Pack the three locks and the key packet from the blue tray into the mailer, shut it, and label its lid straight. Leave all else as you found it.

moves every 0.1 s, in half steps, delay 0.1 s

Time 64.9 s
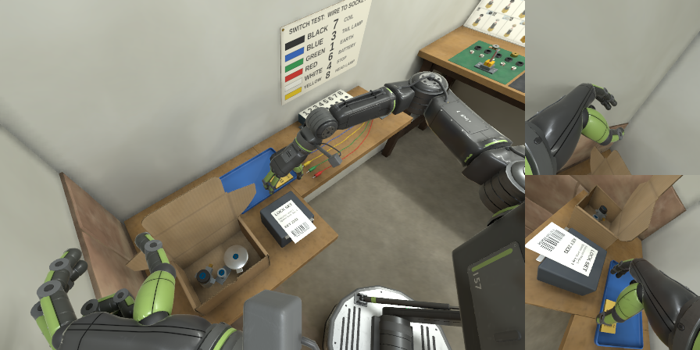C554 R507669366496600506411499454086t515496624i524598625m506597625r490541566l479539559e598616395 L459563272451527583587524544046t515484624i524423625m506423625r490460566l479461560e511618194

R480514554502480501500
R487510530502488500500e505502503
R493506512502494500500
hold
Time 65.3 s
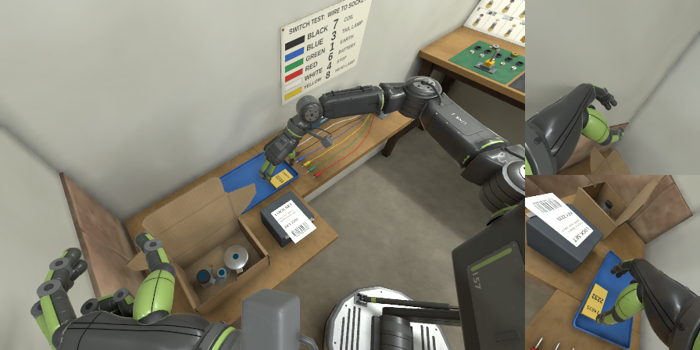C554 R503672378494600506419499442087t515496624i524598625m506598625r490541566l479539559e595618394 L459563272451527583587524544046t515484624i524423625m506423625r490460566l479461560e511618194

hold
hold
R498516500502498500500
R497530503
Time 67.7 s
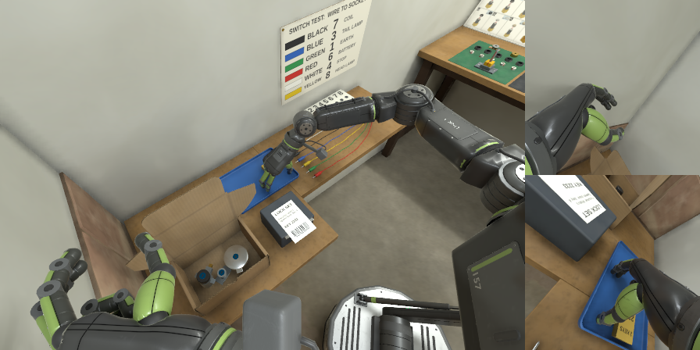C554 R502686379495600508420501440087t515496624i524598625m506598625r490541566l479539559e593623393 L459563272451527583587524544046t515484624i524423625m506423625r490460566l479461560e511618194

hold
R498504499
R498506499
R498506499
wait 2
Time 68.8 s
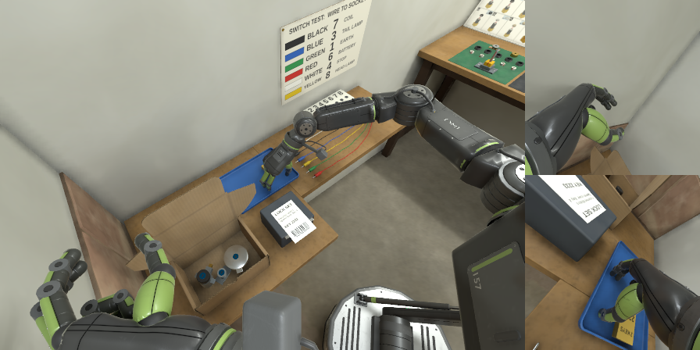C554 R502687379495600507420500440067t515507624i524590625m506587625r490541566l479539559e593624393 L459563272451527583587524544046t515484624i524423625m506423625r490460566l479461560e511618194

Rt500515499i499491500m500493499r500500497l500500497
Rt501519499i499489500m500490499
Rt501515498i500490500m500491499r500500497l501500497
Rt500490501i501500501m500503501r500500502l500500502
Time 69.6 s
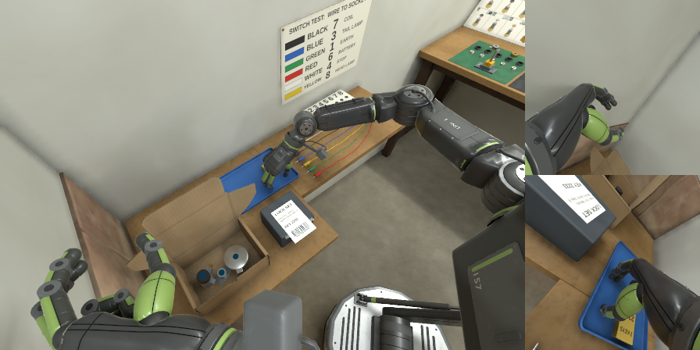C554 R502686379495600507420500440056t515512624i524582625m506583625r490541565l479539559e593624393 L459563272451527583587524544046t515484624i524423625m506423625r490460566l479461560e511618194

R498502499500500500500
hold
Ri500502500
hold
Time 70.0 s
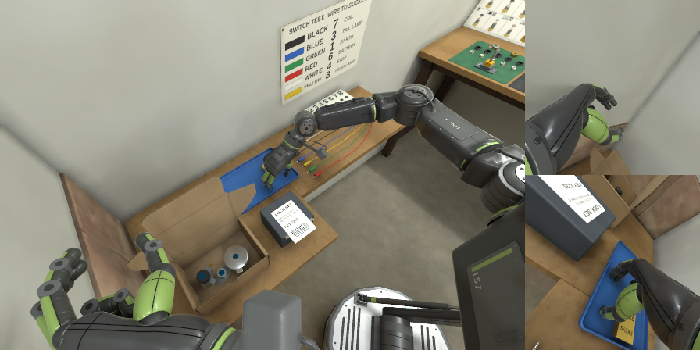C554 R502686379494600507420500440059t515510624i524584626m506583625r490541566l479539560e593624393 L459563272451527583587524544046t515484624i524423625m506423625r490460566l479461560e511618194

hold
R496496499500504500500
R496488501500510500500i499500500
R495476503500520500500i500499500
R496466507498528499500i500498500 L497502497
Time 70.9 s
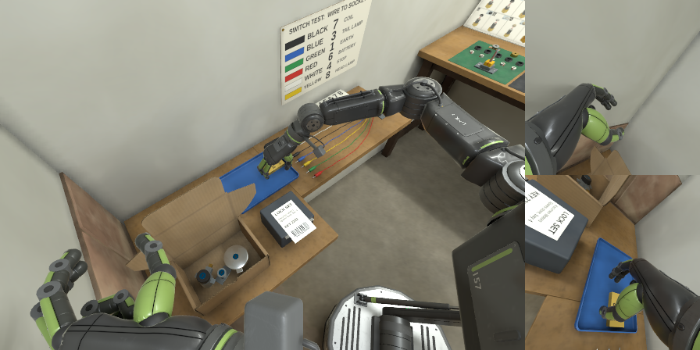C554 R501677382496600507406499467059t515510624i524584626m506583625r490541566l479539560e596619394 L459562272451527583587524544046t515484624i524423625m506423625r490460566l479461560e511618194

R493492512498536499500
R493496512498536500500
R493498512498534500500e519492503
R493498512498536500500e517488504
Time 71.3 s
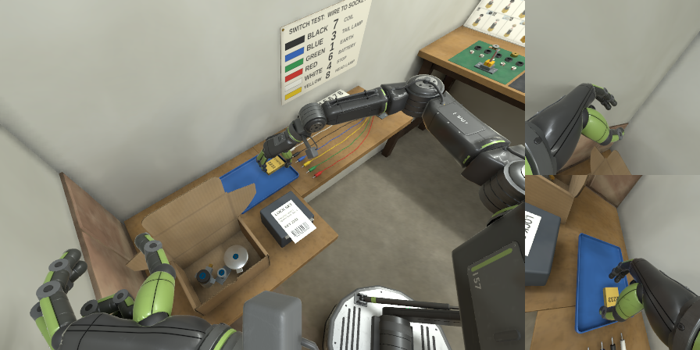C554 R501674385498600506400498494059t515510624i524584626m506583625r490541566l479539560e597617395 L459563272451527583587524544046t515484624i524423625m506423625r490460566l479461560e511618194

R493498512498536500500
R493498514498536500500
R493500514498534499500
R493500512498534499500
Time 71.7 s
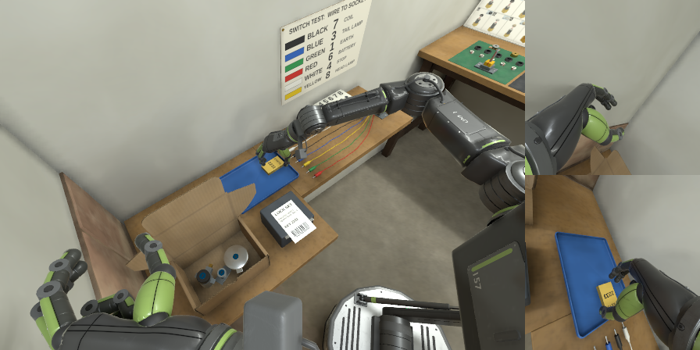C554 R500674389499600504402498521059t515510624i524584626m506583625r490541566l479539560e596616394 L459563272451527583587524544046t515484624i524423625m506423625r490460566l479461560e511618194

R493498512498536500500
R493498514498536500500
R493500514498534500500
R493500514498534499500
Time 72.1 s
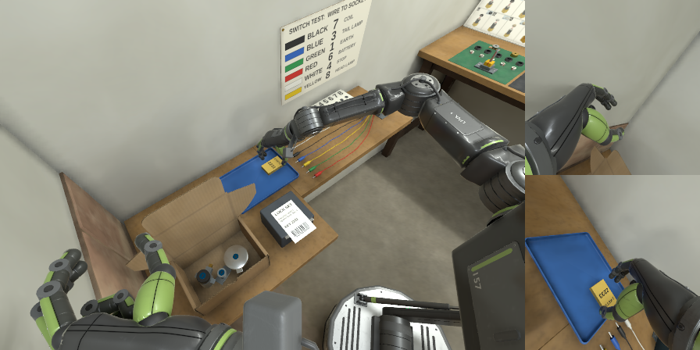C554 R499673392500600503412499547059t515510624i524584626m506583625r490541566l479539560e593615393 L459563272451527583587524544046t515484624i524423625m506423625r490460566l479461560e511618194

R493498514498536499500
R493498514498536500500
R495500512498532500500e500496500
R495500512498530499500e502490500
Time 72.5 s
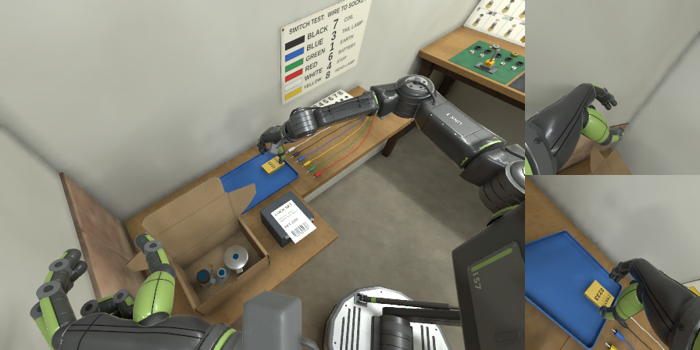C554 R498672395500600501427500569059t515510624i524584626m506583625r490541566l479539560e589615392 L459563272451527583587524544046t515484624i524423625m506423625r490460566l479461560e511618194

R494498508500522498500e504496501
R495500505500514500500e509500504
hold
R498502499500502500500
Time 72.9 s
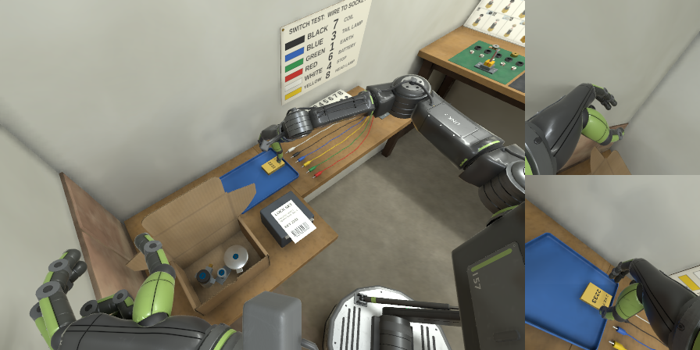C554 R498672397500600500438501579059t515510624i524584626m506583625r490541566l479539560e586614391 L459562272451527583587524544046t515484624i524423625m506423625r490460566l479461560e511618194

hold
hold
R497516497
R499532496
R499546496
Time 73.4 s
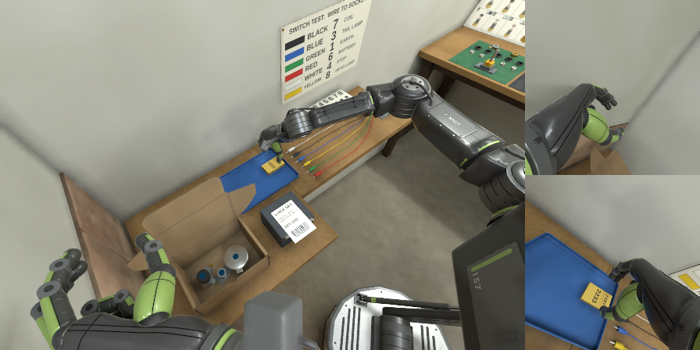C554 R498672397500600500439500579059t515510624i524584626m506583625r490541566l479539560e586614390 L459563272451527583587524544046t515484624i524423625m506423625r490460566l479461560e511618194

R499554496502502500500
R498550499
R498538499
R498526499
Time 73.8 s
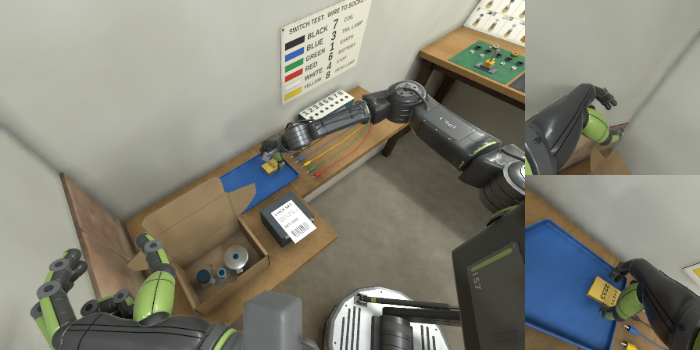C554 R498682396501600500439500579059t515510624i524584626m506583625r490541566l479539560e585619390 L459563272451527583587524544046t515484624i524423625m506423625r490460566l479461560e511618194

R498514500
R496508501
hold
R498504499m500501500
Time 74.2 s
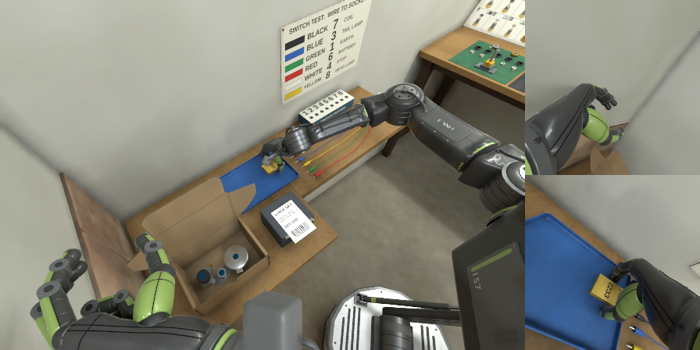C554 R498687396500600500439500580059t515510624i524584626m506583625r490541566l479539560e584620390 L459562272451527583587524544046t515484624i524423625m506423625r490460566l479461560e511618194

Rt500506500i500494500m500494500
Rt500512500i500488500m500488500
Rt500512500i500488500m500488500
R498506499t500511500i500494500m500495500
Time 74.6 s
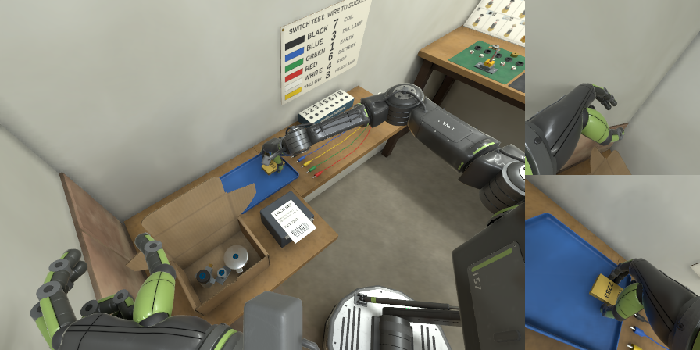C554 R498687396500600500439500580045t515515625i524576626m506575625r490541566l479539560e584620390 L459563272451527583587524544046t515484624i524423625m506423625r490460566l479461560e511618194

Rt500500499i500499500
Rt501506499i499496499m500497499r500500499l500500499
Rt501513498i499493499m500493498r500500497l501500497
Rt502518497i499491498m500492497
Ri499492498m500493498r500500497l501501497
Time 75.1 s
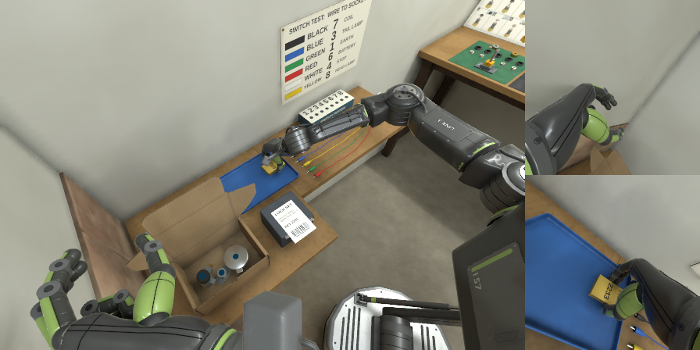C554 R498687396500600500439500580041t515517624i524573626m506572625r490541564l479539558e584620390 L459563272451527583587524544046t515484624i524423625m506423625r490460566l479461560e511618194

Rt502519497i499491498m500491498r500500497l501500497
hold
Rr499500497l500500498
Rm499492498l500500498
R496502501r500501497l500500498
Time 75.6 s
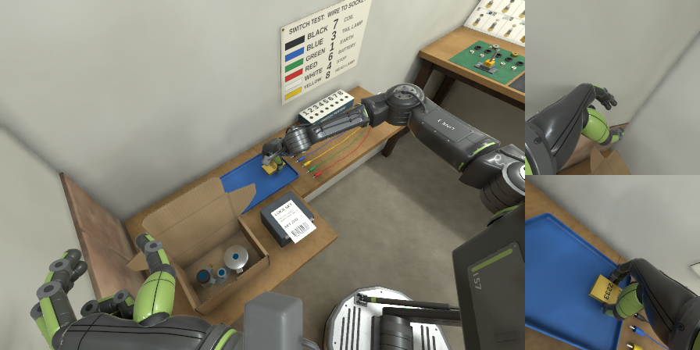C554 R498687396501600500439500580040t515517624i524572625m507572625r490540560l479539554e584620390 L459563272451527583587524544046t515484624i524423625m506423625r490460566l479461560e511618194

R496490501
R498470499r500501498l500501498
R499444494
R499426488499498502500e528468512
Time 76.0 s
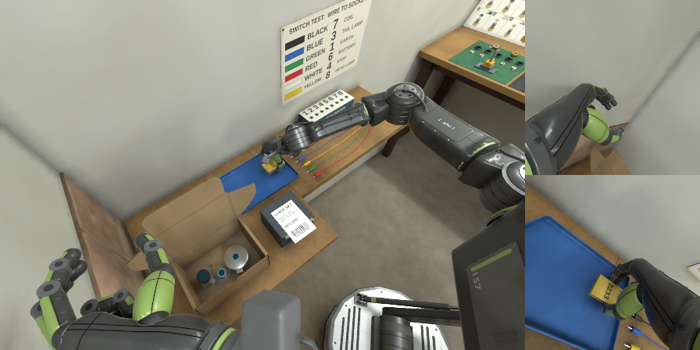C554 R498684396501600500439500580040t515517624i524572625m506572625r490541557l479540552e585619390 L459563272451527583587524544046t515484624i524423625m506423625r490460566l479461560e511618194

R501434463495496505500t501519496r499501499l500501499
R505452437492496508500
R509470418488496511500
R508478405487494514500
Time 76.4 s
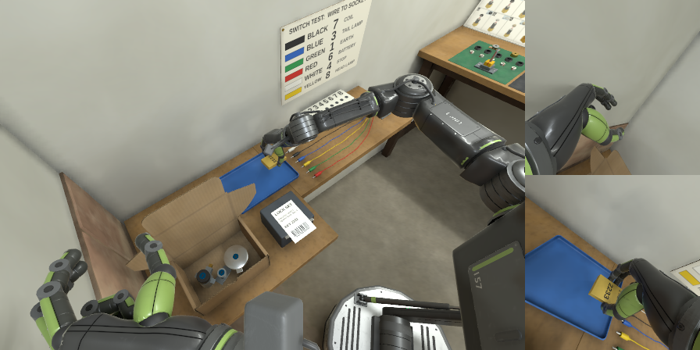C554 R499670388496600497438500578040t515517624i524572625m506572625r490542556l478541551e588614391 L459563272451527583587524544046t515484624i524423625m506423625r490460566l479461560e511617194

R509482401487494514500
R511482401487494514500e525492508
R509482401485492514500
R508482399485492514500
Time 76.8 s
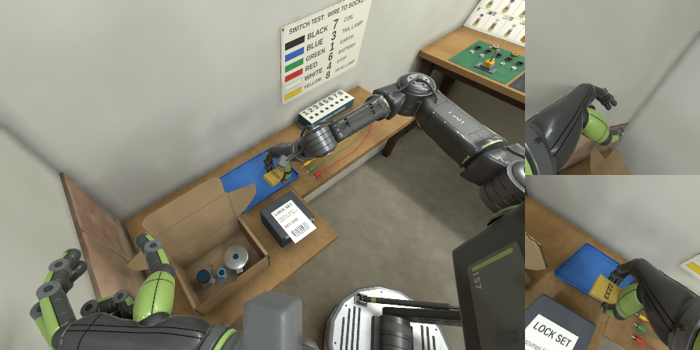C554 R502664367485598487434500575040t515518624i524572625m506572625r490542556l478541551e589613392 L459563272451527583587524544046t515484624i524423625m506423625r490460566l479461560e511618194

R506484400488492511500
R500488399492490508500
R492492399495486505500
R484494401500484502500e462492480
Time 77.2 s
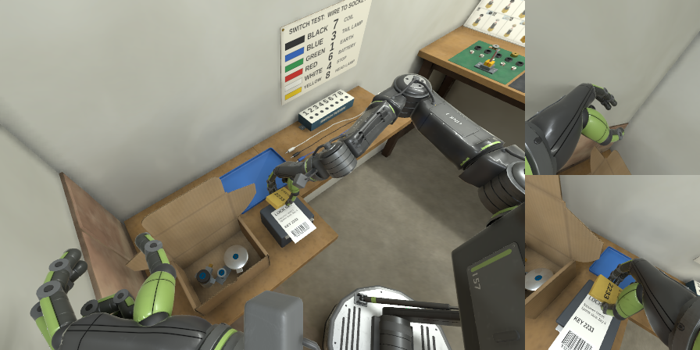C554 R503660344477595477430500571040t515518624i524572625m506572625r490542556l478541551e584613390 L459562272451527583587524544046t515484624i524423625m506423625r490460566l479461560e511618195

R466498412506484499500e449486469
R446500425511486493500e440482457
R427506438515488486500
R409506446520490483500
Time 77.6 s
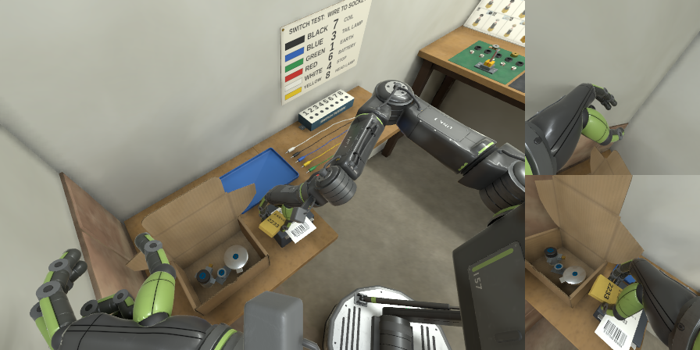C554 R497659325481596478422499562040t515518624i524572625m506572625r490542556l478541551e568610380 L459563272451527583587524544046t515484624i524423625m506423625r490460566l479461560e511618194

R402506452523492484500t500518496m500491497r500501500
R405512457523492484500
R422524466519492487500
R442540475514494490500
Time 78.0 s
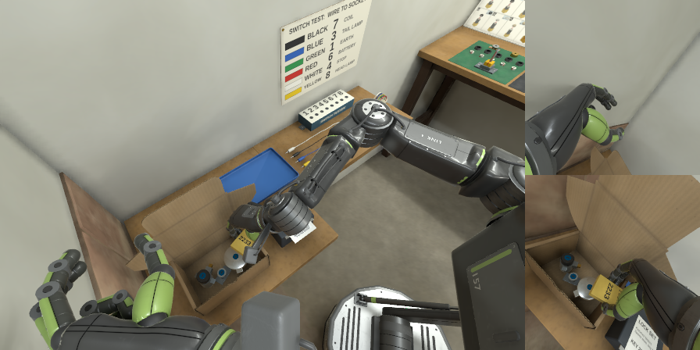C554 R477661314495600493417500556040t514517624i524572625m506572625r490543556l478541551e550609358 L459563272451527583587524544046t515484624i524423625m506423625r490460566l479461560e511618195

R464558486509498496500e486520475
R483572496e495526497
R492566500e506528517
R494552501e506520517
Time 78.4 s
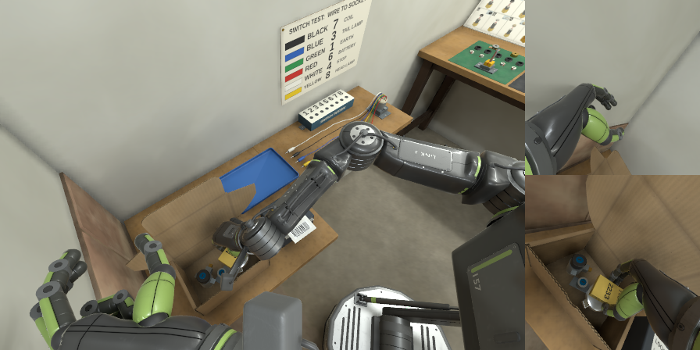C554 R470672311501600500416500554040t514517624i524572625m506572625r490543556l478541551e544614348 L459562272451527583587524544046t515484624i524423625m506423625r490460566l479461560e511617195

R496534499
R498522499t501514498i500493499m500493498
R496510499t500505500i500498500m500498500
R496506499t500499500i500501500m500501500
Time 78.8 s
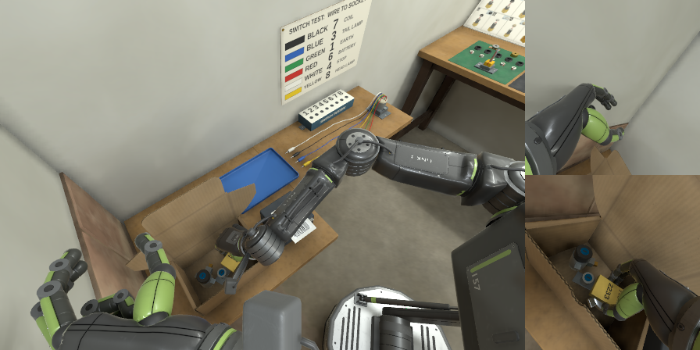C554 R470680311500600500416500554040t514517624i524572625m506572625r490543556l478541551e544618347 L459563272451527583587524544046t515484624i524423625m506423625r490460566l479461560e511618195

Rt500497500i500503500m500503500
Rt500495500i500505500m500505500
Rt501496500i500506500m500507500r500498504l500500503
Rt501499500m500505500r500499504l500499503
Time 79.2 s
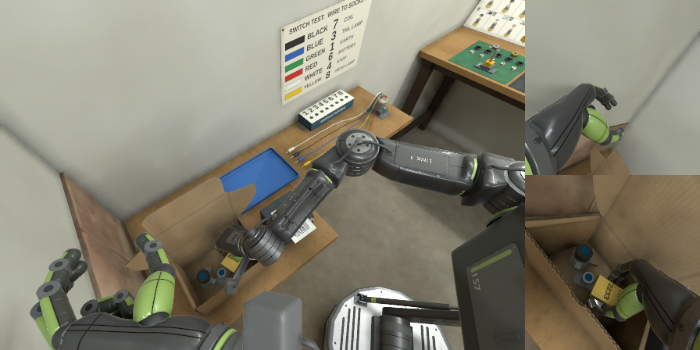C554 R470681311500600500416500554045t514515624i524575625m507575626r490543556l478541551e544618347 L459563272451527583587524544046t515484624i524423625m506423625r490460566l479461560e511617195

Rt501501500m500502500r500498507l501498506
Rl500499503
Rt500501500r500500504l500500502
Rr500500502l500500502
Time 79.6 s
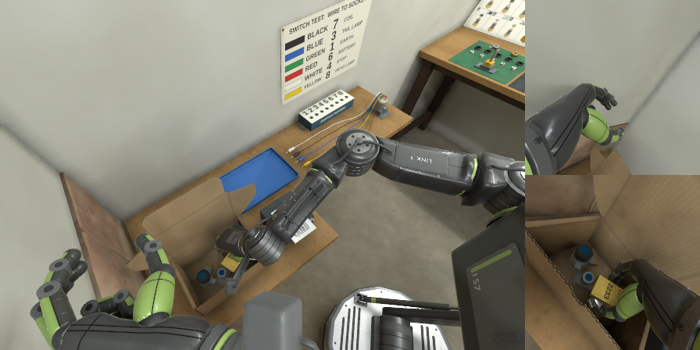C554 R470681311500600500416500554052t515513624i524580625m507580626r490540563l478540556e544618347 L459563272451527583587524544046t515484624i524423625m506423625r490460566l479461560e511618195

Rr500500502
hold
Rr500500501l501500501
Rl501500501
R496504499
R494504499l500500501
hold
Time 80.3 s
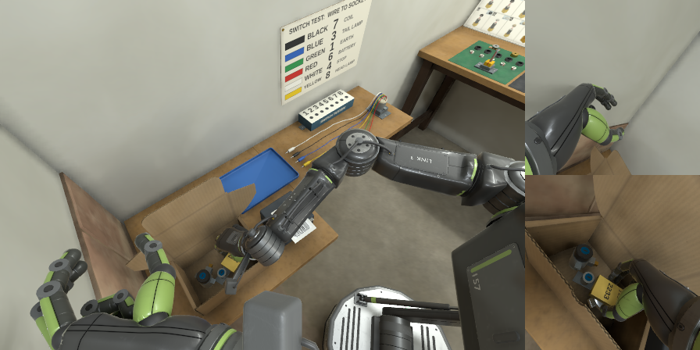C554 R470681311500600500416500554052t515513624i524580625m507580626r490540566l479540559e544618347 L459563272451527583587524544046t515484624i524423625m506423625r490460566l479461560e511618195

hold
hold
R498480499 L499516502497500503500t500489500i500511500m500511500
R498454499 L502532508489500507500t500492499i500504500m500504499l500500499
R498430499 L505556513480500509500t500497500i500503500m500504500
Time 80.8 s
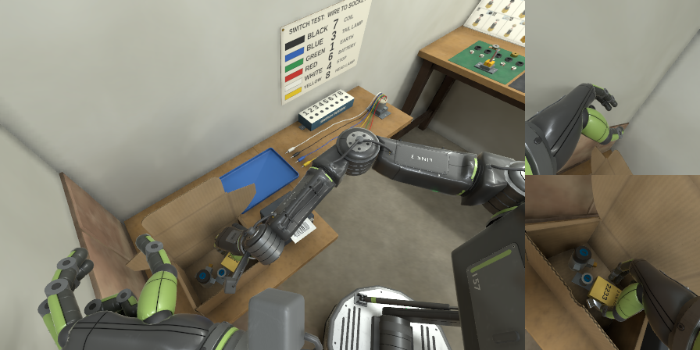C554 R470677311500600500416500554052t515513624i524580625m507580626r490540566l478540559e544617347 L459565272450528582586527543035t515479624i524428625m506428626r490460566l479461560e511618194

R507418502498500500500t500505500i500495500m500494500 L509576518474500513500t500497500i500504500m500504500
R530418511492504508500e536450563 L510590522471500515500i500505500m500504500e506526490
R554434520485508514500t500505500i500495500m500495500e553460590 L511592526467500518500m500504500
R573446529480512517500t500501500i500499500e569478607 L513592528467500518500t500492499i499504499m500504499
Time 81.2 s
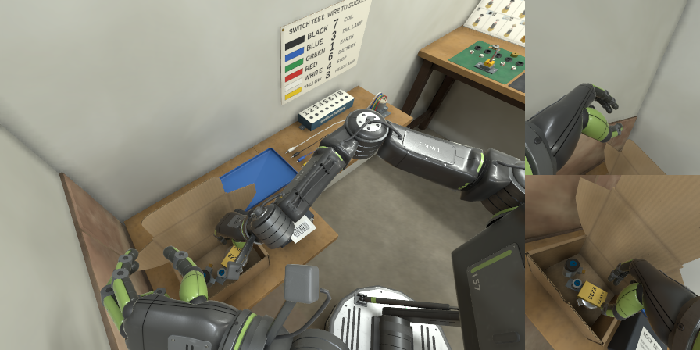C554 R474660313495600496417498556043t515517624i524576625m507575626r490540566l478540559e547609353 L462582277446539575582544536027t515474624i524433625m506432625r490460566l478461559e512625191

R582452533476512520500t501506499i499497499m500496499r500500499l501500499e583488609 L513594528469498516500t501482495i499509498m500509497r500500497l501499498
R587456534475512523500t500502500i500499500m500499500r500500501l501500500e591490601 L511592526469498516500t500498500i500502500m500502500r499500500l501500500
R586458532475514523500t500504500i500497500m500498499r500500499 L510594524471500515500t500506501i501497501m500497501r500500501l500500501
R576462533474514521500t500499500i500500501m500501500r500500501 L510592522473500515500
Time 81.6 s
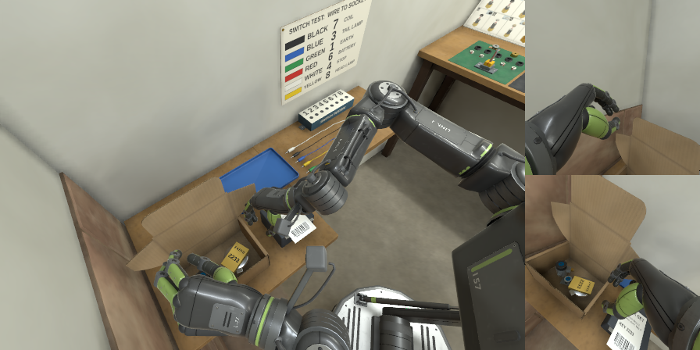C554 R493648320477595480424495564037t515521624i524573625m507572625r490540566l479539559e562605373 L465602283440548564575562524012t515465623i523438625m506438624r490460565l479461558e514632189

R562468536476512520500t500499500 L510592522474500513500
R538480544477512522500i500501500 L510590524476500512500i500499500e500524525
R512490550475512523500m500501500 L510588524478500512500
R485502557474512521500 L510588524480500511500
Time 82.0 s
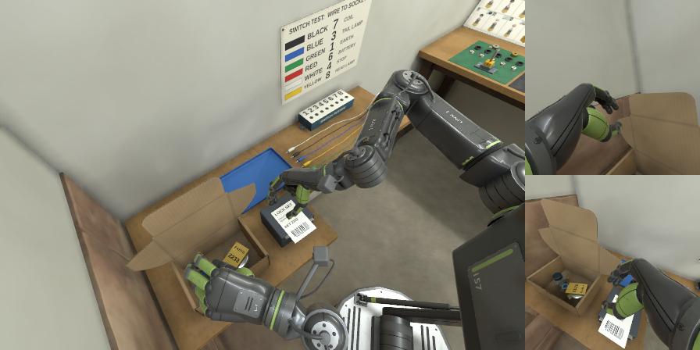C554 R504641329458584466431495573037t515521624i524573626m507573625r490540566l479539559e579608387 L468622288435553554568573511024t515472624i524434625m506434625r490460566l478461560e516639190

R464512562475512523500 L510590524480500509500e504534532
R450520564477512522500 L510588522480500509500e503530530
R447522560478512520500 L510588522480500511500e504530534
R460518545485510514500 L510588522482500511500e505534538
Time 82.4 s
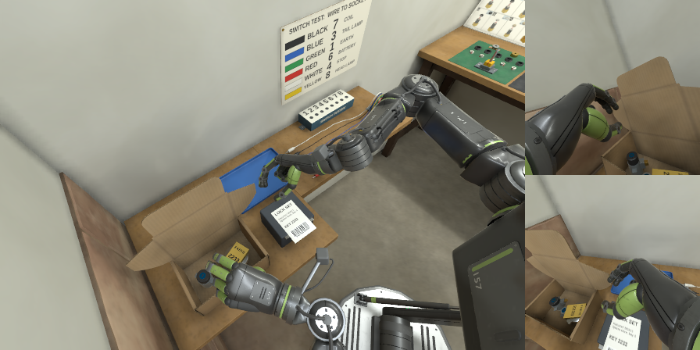C554 R496643342442569456439499579038t515520624i524573625m507573625r490540566l479539559e591615393 L471641293430555545562579498024t515473624i524434625m506434625r490460566l478461560e517647193

R474510529490506511500 L509584520483498508500e505532538
R484506512 L505572513489500505500
L501556506495500503500
L498542500498500500500
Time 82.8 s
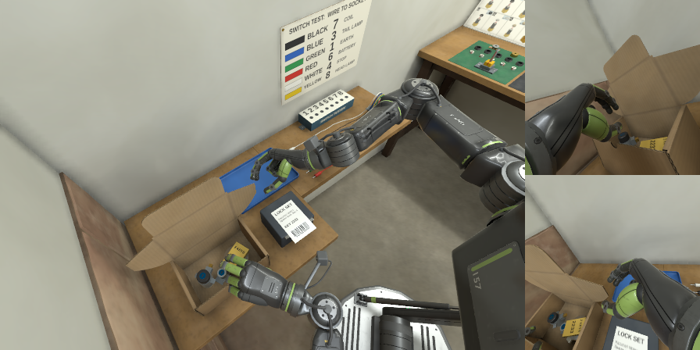C554 R491644348436562454442500581038t515520624i524573625m507573625r490540566l479539559e594619394 L473657297427556539557582490024t515473624i524434625m506434625r490460566l478461560e519653197

L498534499
L498528499
L496522499
L496520499t499504501
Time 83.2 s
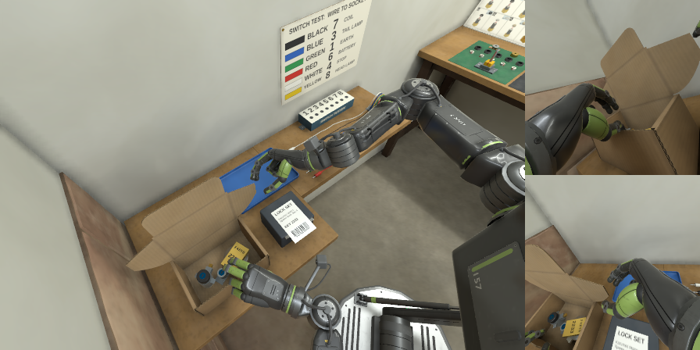C554 R491644348436562455442500581038t515520624i524573625m507573625r490540566l479539559e594619394 L474663297426555539556582490020t516468623i524434625m506434625r490460566l478461560e521657197

Lt499507502
Lt498509502
Lt498511503
Lt498513503
R490508494 Lt498514503
R483514490 Lt498515502
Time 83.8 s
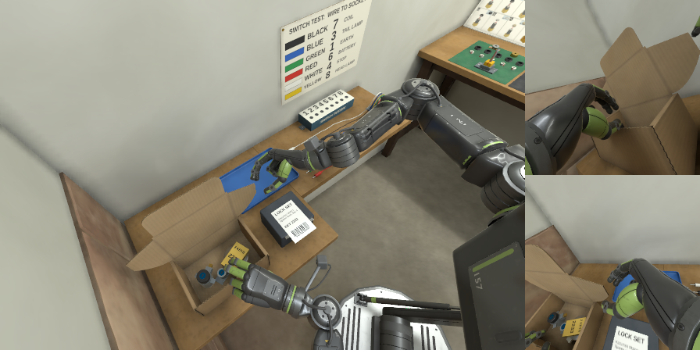C554 R491644348436562455442500581038t515520624i524573625m507573625r490540566l479539559e593619394 L474663297426555539556582490017t516466623i524434625m506434625r490460566l478461560e521657197

R473522484 L493514498t498516502
R470528479 Lt498517502
R475528475 L493516498t498517502
R487522472 Lt498518502
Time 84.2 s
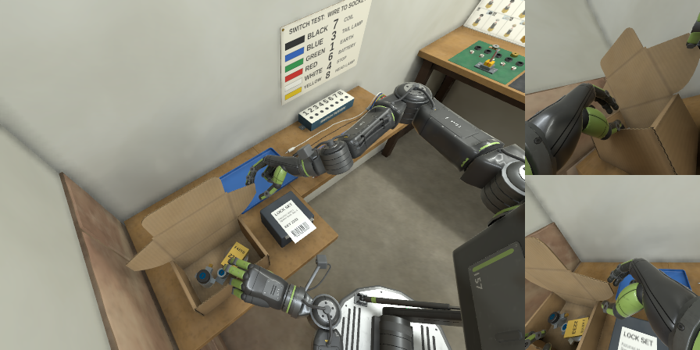C554 R487648345436562455442500581038t515520624i524573625m507573625r490540566l479539559e588621392 L474663297426555539556582490019t516468624i524434625m506434625r490460566l478461560e521657197

R500514473e514500507
R508506475e518496508 Lt497519501
R512502472e518498508 Lt497519501
R512502466e514498507 Lt497519501
